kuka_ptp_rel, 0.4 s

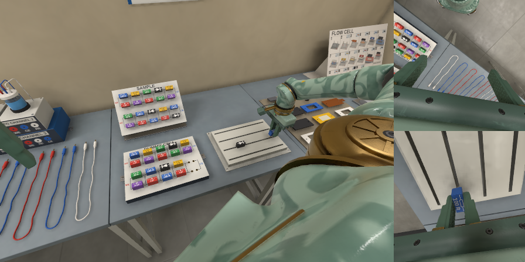R joints 82 99 -114 87 -109 66 -94, 231 -653 60, -3 -6 -100, 91 -42 0, 16. L joints 139 25 -107 111 161 -98 106, 340 76 414, 0 0 -100, 0 100 0, 110. Torso joints 438. Base. Head -44 46. Camera 94 -56 596, 50 -48 -72, -69 -72 0

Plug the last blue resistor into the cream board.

R: PTP_REL {A1 2.38, A2 2.29, A3 3.89, A4 7.38, A5 -6.72, A6 7.97, A7 3.20}
R: GRIP(0.0)
L: PTP_REL {A1 0.11, A2 0.01, A3 0.03, A4 -0.12, A5 0.18, A6 -0.16, A7 -0.02}
SET_torso({t1 -1.0})
